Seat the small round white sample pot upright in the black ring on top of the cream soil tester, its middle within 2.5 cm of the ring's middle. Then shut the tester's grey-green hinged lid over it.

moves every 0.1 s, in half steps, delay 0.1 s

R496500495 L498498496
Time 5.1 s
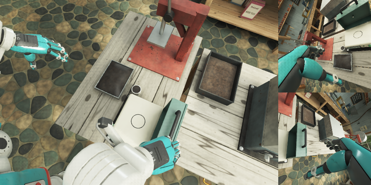C568 R511581254500600500594500535063t510492581i514569582m503570583r492570580l481569568e472574207 L449586305500600500406500465064t510508581i514431582m503430583r492430580l481431568e392586301

R496506495 L498504496
R497520493e501518503 L499518497e498512496
R499536494e499534504 L499534497e496526495
R498548496e507544497 L498546496e495540497
R496554495e515546488 L498552496e497546501
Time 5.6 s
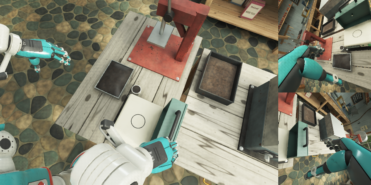C568 R511587254500600500594500535063t510492581i514569582m503570583r492570580l481569568e473578207 L449591305500600500406500465064t510508581i514431582m503430583r492430580l481431568e392589301

R497550493e510544492 L499548497e500544500
R496544495e504542501 L498542496e501540498
R496540495e501540503 L498538496e501538498
R496540495e502542501 L498540496e501538498
R496536495e499540504 L498536496e501534496
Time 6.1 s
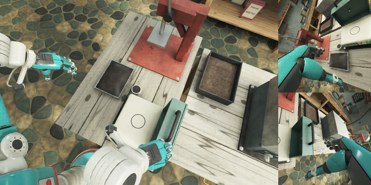C568 R511599254500600500594500535063t510492581i514569582m503570583r492570580l481569568e475589204 L449603305500600500406500465064t510508581i514431582m503430583r492430580l481431568e391601301

R496524495e492534512 L496522495e500522493
Le500508493
hold
hold
hold
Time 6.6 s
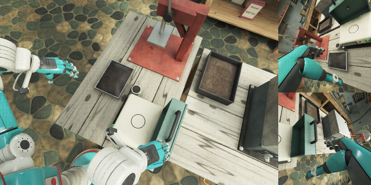C568 R511603253500600500594500535063t510492581i514569582m503570583r492570580l481569568e474595205 L448607305500600500406500465064t510508581i514431582m503430583r492430580l481431568e391606299

hold
L498516499
R496500495 L498534499498498499500
L500558500497496498500
L503578502498494496500
Re501502503 L514592505496494495500e563638538
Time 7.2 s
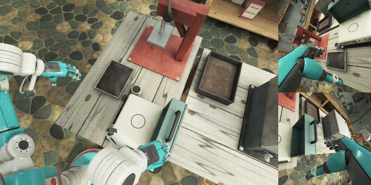C568 R511603253500600500594500535063t510492581i514569582m503570583r492570580l481569568e474595205 L449615305501600499407500464064t510508581i514431582m503430583r492430580l481431568e391614303

L524598507495492494500e559636516
L531600514492490494500e523604494
L540596520493490493500e496568485
L551586528493490493500e493538488
L564576534493490493500e511522495
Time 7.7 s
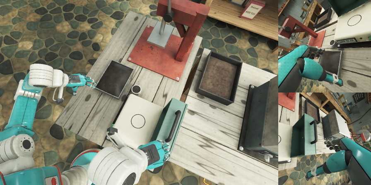C568 R511603253500600500594500535063t510492581i514569582m503570583r492570580l481569568e475595205 L457640309507600493410503457064t510508581i514431582m503430583r492430580l481431568e400643306

L575562539493490493500e529508503
L583550542493488493500e552504506
L587540547494488491500e575514500
L591532547494490491500
L591526545496490492500
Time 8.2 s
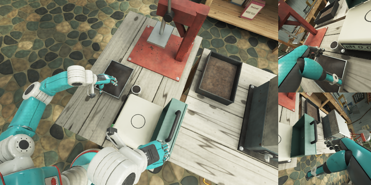C568 R511603254500600500594500535063t510492581i514569582m503570583r492570580l481569568e475595205 L477657320514598487415505447064t510508581i514431582m503430583r492430580l481431568e410647305

L588522541496492492500
L577520533496494495500
L560520526498496496500
L542516516499496497500
L525510510
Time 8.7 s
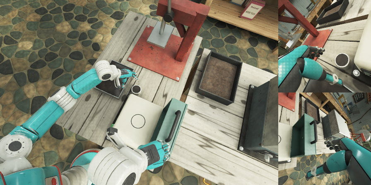C568 R511603253500600500594500535063t510492581i514569582m503570583r492570580l481569568e475595205 L499664330519597483419506442064t510508581i514431582m503430583r492430580l481431568e432647301

L511504502
L501500498
hold
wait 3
L496496495
L494496491
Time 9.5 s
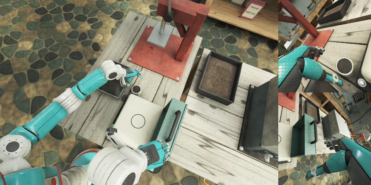C568 R511603254500600500594500535063t510492581i514569582m503570583r492570580l481569568e475595205 L503666332520597483419507441064t510508581i514431582m503430583r492430580l481431568e437645299

hold
hold
hold
L499508494t500496501i500502501m500501500r500503500l500502501
L502522494t500488503i500506502m500503501
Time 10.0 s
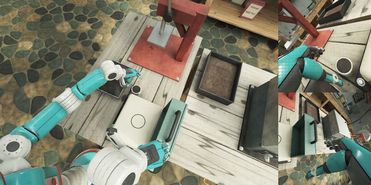C568 R511603254500600500594500535063t510492581i514569582m503570583r492570580l481569568e474595205 L503666331520597483419507441064t510508581i514431582m503430583r492430580l481431568e436646299

L504538491t500495501i500503501m500502500r500502500
L506550487t500501500i500501500
L509556487499498497500t500505499i500498500
L509552487t500499499i500503499m500504499r500505500l500501501
L505540489m500505500
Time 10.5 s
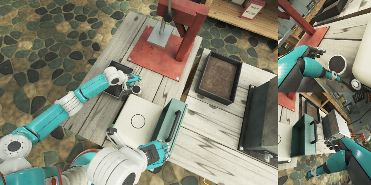C568 R511603254500600500594500535063t510492581i514569582m503570583r492570580l481569568e475595205 L505678330521596483420507441061t510504582i514434583m503432583r492432580l481433569e438650296

L501526491m500505500r500505500
L497512493t500497500i500504500m500506501r500505500l500503502
Lt500495500i500506500m500505500r500505500l500504502
Lt500495500i500506500m500505500r500505500
Lt500495500i500505500m500505500r500505500l500503501
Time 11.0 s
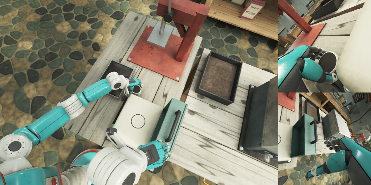C568 R511603254500600500594500535063t510492581i514569582m503570583r492570580l481569568e474595205 L506683329521596483420507441049t510499582i514441583m503440583r492440580l481436570e439651295

Lt500501500i500500501m500505500r500505500l501504501
Lt500495500i500503500m500501500r500505500l500508501
Lt500486500i500507500m500502500
Lt501476497i500512499m500504499
L496496495t501475497m500505499l500501500
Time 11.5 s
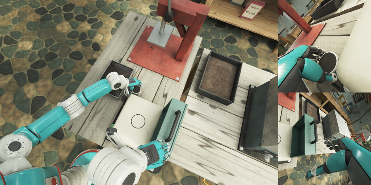C568 R511603254500600500594500535063t510492581i514569582m503570583r492570580l481569568e474595205 L506683329521596483420507441046t510498582i514443583m503442583r492447580l482445572e439651295

L496486495i499513499m500507499r500504500l500501500
L498474496
L497458501500502500500
L496444502
L499428502500504500500
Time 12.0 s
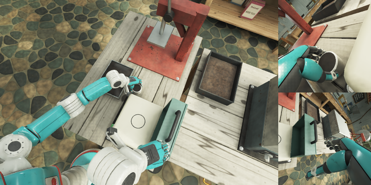C568 R511603254500600500594500535063t510492581i514569582m503570583r492570580l481569568e474595205 L506679330521596483420507441044t510496582i514443583m502442583r491447581l481447572e439649296

L501416496500508500500
L500414468500512500500
L498420438502514501500
L498436414502514501500
L498454400500514500500
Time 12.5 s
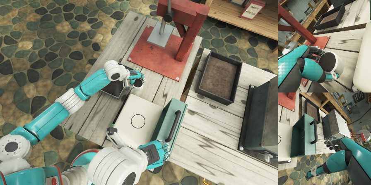C568 R511603254500600500594500535063t510492581i514569582m503570583r492570580l481569568e475595205 L507659325519596482415507448044t510496582i514443583m502443583r491447581l481447572e440643298

L498470392498514499500
L498480392498514499500
L499492398500514500500e508514488
L499502405499512502500
L500510422499508502500
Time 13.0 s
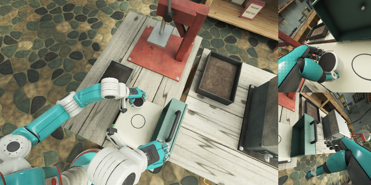C568 R511603253500600500594500535063t510492581i514569582m503570583r492570580l481569568e474595205 L507651299517596480409507459044t510496582i514443583m502443583r491447581l481447572e440648296

L500518440500506500500
L500522461500506500500
L497520479
L498512489
hold
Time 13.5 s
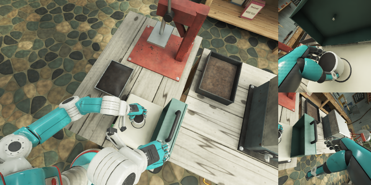C568 R511603253500600500594500535063t510492581i514569582m503570583r492570580l481569568e474595205 L507656285515596479407507464044t510496582i514443583m502443583r491447581l481447572e440652293

Lt499477497m501507499r501504499
hold
hold
hold
L498498499
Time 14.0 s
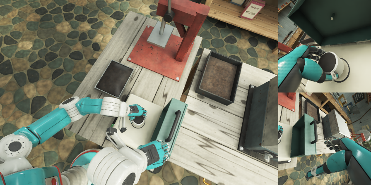C568 R511603253500600500594500535063t510492581i514569582m503570583r492570580l481569568e474595205 L507656285515596478407507464044t509497582i514443583m503443583r492447580l481447572e440653293

L500500500
Lt502476496
hold
hold
L498504496
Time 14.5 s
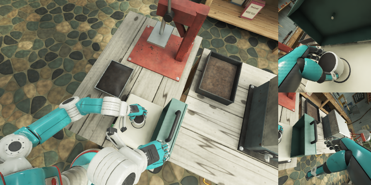C568 R511603254500600500594500535063t510492581i514569582m503570583r492570580l481569568e474595205 L508657285515596478407507464044t509497582i514443583m503443583r492447580l481447572e440653293

L498512496
L498518496
L497520498499500497500
L497518498
L498514496t500482498i500510499m500505499r500503500
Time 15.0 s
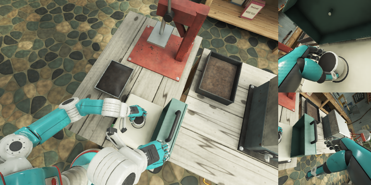C568 R511603253500600500594500535063t510492581i514569582m503570583r492570580l481569568e474595205 L508660285516596478407507464044t510496582i514443583m503443583r492447580l481447572e439655293

Lt500494500i500503500m500502500r500501500
Lt500501500i500499500m500499500r500499500l500499500
Lt500503500i500497500m500497500r500497500l500497500
Lt500505500i500495500m500495500r500495500l500494500
Lt500510499i500489499m500489500r500486500l500487496
Lt500508499i500492499m500491500r500488500
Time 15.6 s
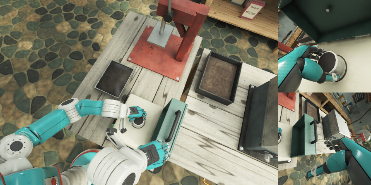C568 R511603253500600500594500535063t510492581i514569582m503570583r492570580l481569568e474595205 L508662285516596478407507464050t510500582i514440583m503440583r492445580l481444572e438656293

hold
Lt500501500i500499500r500496500l500495498
hold
Lt500499500
hold
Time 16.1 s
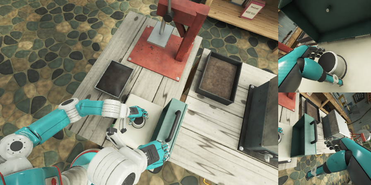C568 R511603253500600500594500535063t510492581i514569582m503570583r492570580l481569568e474595205 L508662285516596478407507464064t510508581i514431582m503431583r492431581l482433568e438656293

hold
L498486499
L498472499
L499452497504504498500
L501436496509510494500t500494501i500505501m500506500r500505500l500504502
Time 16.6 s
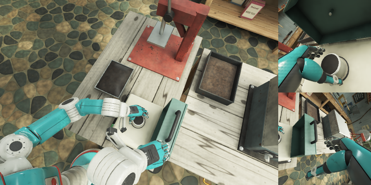C568 R511603254500600500594500535063t510492581i514569582m503570583r492570580l481569568e474595205 L508659285516596478407508464064t510507581i514431582m503431583r491431581l481432568e439655293

L507424493514518490500t500492501i500513500m500512500r500511500l500509504
L513418487516522487500m500512500r500511500
L517420485518526484500t500495500i500504499m500505500r500505500l500507502
L518424484520528482500t500495500i500502500m500503500r500504500
L522428481521528483500t500495500
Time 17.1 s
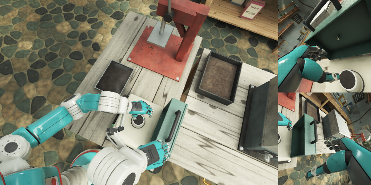C568 R511603253500600500594500535063t510492581i514569582m503570583r492570580l481569568e474595205 L511639283524596488404522484046t510498582i514443582m503442583r492442581l481442572e445645293

L525432481521528483500t500495500i500505500m500502500
L527436477521528483500t500498500i500501500
L531438475520528482500
L535440473518526484500i500498500
L541448472518524484500
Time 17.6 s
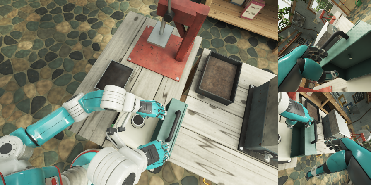C568 R511603253500600500594500535063t510492581i514569582m503570583r492570580l481569568e474595205 L520621279537593498408537515040t510494582i514445583m503444583r492444581l481442572e452633289

L546468471517524485500
L550488473515520488500t500494500i500506500m500506500r500505500l500508500
L541512479511514491500t500488500i500512500m500512500r500511500l500514500
L529528486507510493500i500512500m500512500r500512499
L516532491505506496500t500489500i500512500m500513500r500513499l501509500
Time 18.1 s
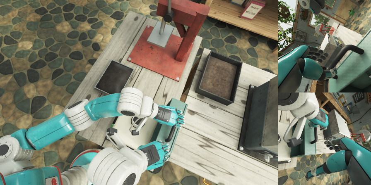C568 R511603253500600500594500535063t510492581i514569582m503570583r492570580l481569568e474595205 L532617273547588502417543536026t510487582i514452583m503452583r492451581l481452572e458625281

L509524494t500495500i500505500m500506500r500506500l501505500
L501514496t500496500i500505500m500505500r500505500l500504500
Lt500498499i500501499m500501499r500506500l500506500
Lt500492498i499505499m500503499r500502500l500501500
Lt501484494i499508497m500505498r501505499l500506500
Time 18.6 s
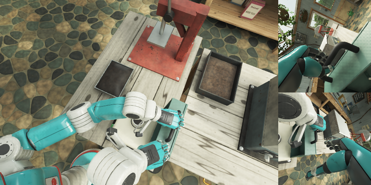C568 R511603253500600500594500535063t510492581i514569582m503570583r492570580l481569568e474595205 L535622272548588503418543538010t510480582i514461582m503460583r491461581l481461572e459627279

Lt502478491i499511496m500507497l500504500
Lr501505498
hold
Lt502481492i500508497
Lt502483493i500507497m501505498r500504499
Lt502486494i500506498r500503499
Lt501488495i500505498m501504498
L492498497t501490497i500504499m500504499
Lm500503499
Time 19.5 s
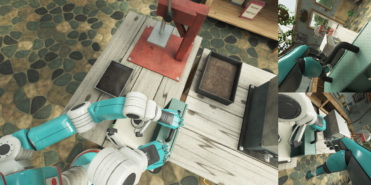C568 R511603253500600500594500535063t510492581i514569582m503570583r492570580l481569568e474595205 L535622272548588503418543538006t510478582i513463582m503462583r491462581l482466572e459627280

hold
Lt501490497
Lt500492498i500503499r500502499
L495498497t500494498i500502499m500502499e496492502
Lt500495498i500501499e494484508
Le492480512
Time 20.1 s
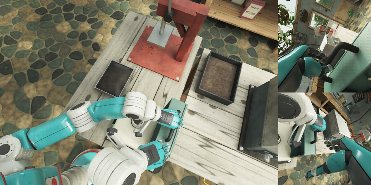C568 R511603253500600500594500535063t510492581i514569582m503570583r492570580l481569568e474595205 L535622272548588503418543538007t510479582i514463583m503462583r491462580l482466572e459627280

Lt501493498i500502499e492478512
Re501502506 Lt501488496i500505498m500503498e490476510
Lt502482493i500508497m500505498e490474508
Lt502479491i500509496m501506497r501503499e492474504
hold
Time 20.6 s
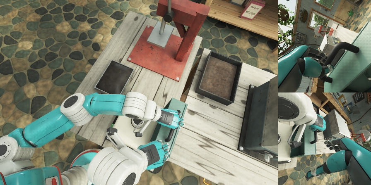C568 R511603253500600500594500535063t510492581i514569582m503570583r492570580l481569568e474595205 L535622272548588503418543538007t510479582i514463582m502462582r491461580l482466572e456621285

Lt502481492i499508497
Lt502482493i499507498m500505498
L493498496t501484493i499506498
Lt501485495i499505498m500504499
Lt501489496i499504498r500501500
L487496498498500496500t501491497i499503499m500503499
L479494503496500492500t500493498i500502499
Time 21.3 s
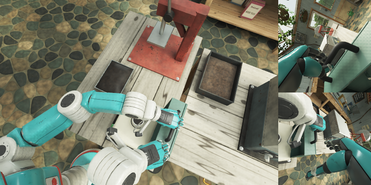C568 R511603254500600500594500535063t510492581i514569582m503570583r492570580l481569568e474595205 L535622273548588503418544538006t510478582i514463582m503462583r492461581l482466572e455620285

L468494507493500486500t500494498r500502499
L458494512492500480500m500502499
L446496519490500476500t501493498
L439498522486500474500t501490497i500503499m500503499
L435504524486500471500t502486495i500505498m500504498
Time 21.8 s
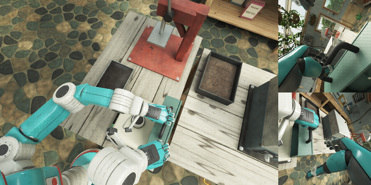C568 R511603254500600500594500535063t510492581i514569582m503570583r492570580l481569568e474595205 L527621276560580497426557534008t510479582i514463582m503462583r491462580l482466572e445625296

L433510524485500468500t501485495
L432514526485500465500i499506498l500501500
L432520526484500467500m500504498
L433526524485500468500t501487495i499505498
L434532523485500468500t501489496i500504499m500503499r500501500
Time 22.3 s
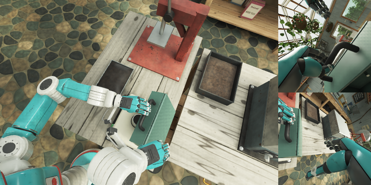C568 R511603253500600500594500535063t510492581i514569582m503570583r492570580l481569568e474595205 L510624284581558487446581524007t511479582i514463582m503462583r492462580l481466572e424636306

L438538521486502471500t500490497i500503499
L442544518488502475500i500502499m500502499
L443548519491500477500t500490497i500502499
L443558519492498480500t500491497i500501499e449538480
L443566519491498484500t500492498i500501500m500501500e454532479
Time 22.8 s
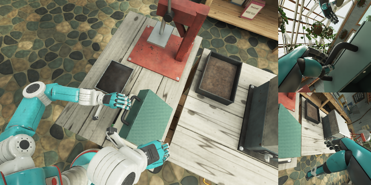C568 R511603254500600500594500535063t510492581i514569582m503570583r492570580l481569568e474595205 L496634290592533481469594515008t510480582i514463582m502462583r491462580l481467572e406647305

L450570517493500488500t500491498i500502500e465520484
L461566512496500492500t500487496i500503499m500502499
L470558509497500493500t500488496
L478550504t500491497i500503499
L483542503498500499500t499493498i500502500
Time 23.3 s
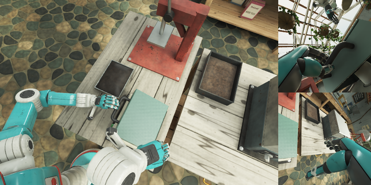C568 R511603254500600500594500535063t510492581i514569582m503570583r492570580l481569568e474595205 L485651295596522481480597509008t510480583i514463582m502462583r491462580l481467572e397653301

L486536503498500499500t499494498
L490528500m501502500
L494518498t499494498i500502499
L495510497t499496499i500502499m501502500
Lm500504498
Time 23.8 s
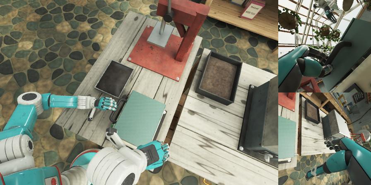C568 R511603253500600500594500535063t510492581i514569582m503570583r492570580l481569568e474595205 L482659296596520480482598509009t510478582i514460584m503459584r491460581l481467572e396656299

Lt501497499i499507498m500507497
Lt501495499
Lt501497499i499505498m500505498r501503499
L499502497t500499500i500501500m500501500r500501500
L499500497t500502500i501499500m500499500r500499500l500499500
L499498497t500505500i501497500m501497500r500497500l500496500
R498500496 L499496497t500507500i500494499m501495499r500494499l500495500
Lt500515500i500485498m501488498r500485498l499481501
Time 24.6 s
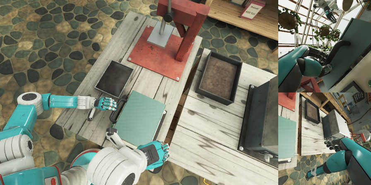C568 R511603253500600500594500535063t510492581i514569582m503570583r492570580l481569568e474595205 L482660296596520480481598509012t509478582i515456584m502456585r491457582l481466572e396657299

L495496497i499489499r501488499l500482501
L487494498m500493499r501492499l500485500
L478492500t500504500i499500500r501499500l501493499
L469490503
L463484504502502501500m500501500r500501500l501498499
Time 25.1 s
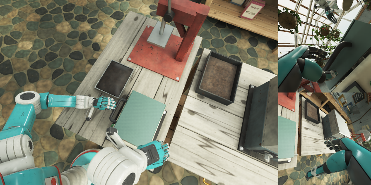C568 R511603254500600500594500535063t510492581i514569582m503570583r492570580l481569568e474595205 L480659297596521480481598509038t509492582i514444583m503444583r492444580l481445573e394655299

L460470502502502504500
L461456497502502504500
L471440490504504505500
L478428485504506508500
L482428488503506507500e472486488
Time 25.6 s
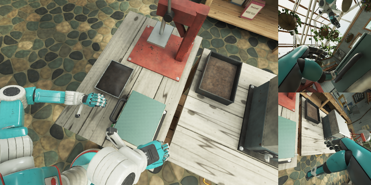C568 R511603254500600500594500535063t510492581i514569582m503570583r492570580l481569568e474595205 L471650297595524479478597511038t509493582i514445583m503445583r492445580l482444572e386644300

L482438490502504504500e477498487
L485454494503502502500e485502490
L486470495
hold
L495494497500500500500
